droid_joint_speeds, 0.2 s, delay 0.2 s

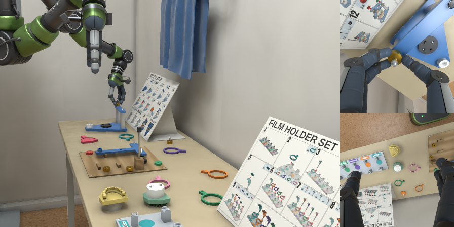R joints 38 -4 135 -35 -105 -138, 301 -470 392, 0 1 -100, 14 99 1, 126, tips 0 -75 146, 12 74 147, -12 74 147. L joints 23 35 32 10 -103 16, 546 394 121, 5 3 -100, -77 -63 -6, 16, tips 0 15 143, 12 -18 146, -12 -17 146. Torso joints 831. Base. Camera 149 -1443 481, 34 91 -22, 94 -35 3

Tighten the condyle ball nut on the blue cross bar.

[0.00, 0.00, 0.01, 0.00, 0.00, 0.00, 0.00, 0.000, 0.000, 0.000, 0.000, 0.000, 0.000, 0.000, 0.000, 0.000, -0.18, -0.28, 0.51, -1.08, 0.20, -1.75, 1.00, 0.000, 0.007, 0.004, 0.000, -0.004, 0.005, 0.000, -0.006, 0.000, 0.000, 0.000, 0.000, 0.00]
